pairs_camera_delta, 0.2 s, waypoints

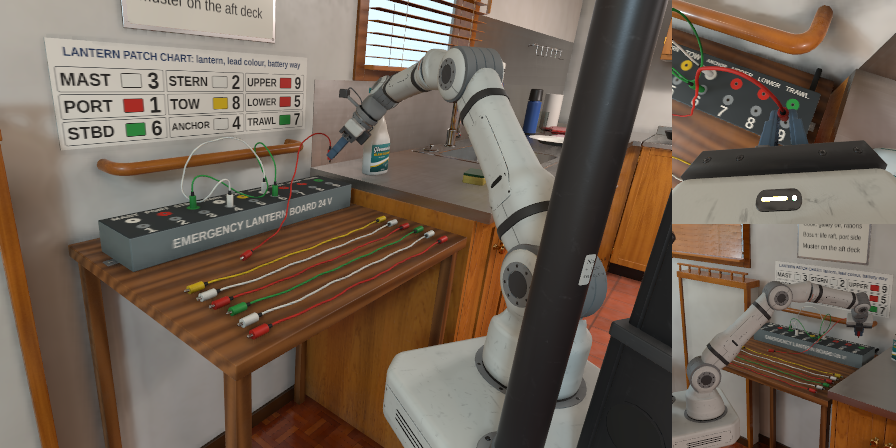R -9 -200 1263, -64 65 41, 25 -32 91, 13. Base. Camera 392, 6 -94 -33

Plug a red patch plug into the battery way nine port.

position x=-2 y=+38 z=+13 rotation rx=-0.1 ry=+0.2 rz=+0.4 grip=-8 | base forward=+0 left=+0 turn_left=+0.0
